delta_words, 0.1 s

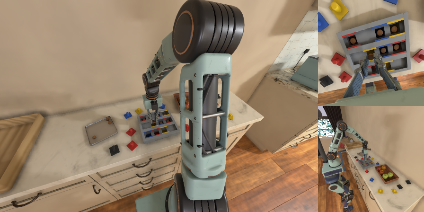R -34 558 480, 0 100 0, 95 0 31, 18. Base. Camera 637, 0 68 73, 100 0 0

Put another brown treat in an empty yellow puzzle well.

R down 10 tipaway 0 close 7 B500500500
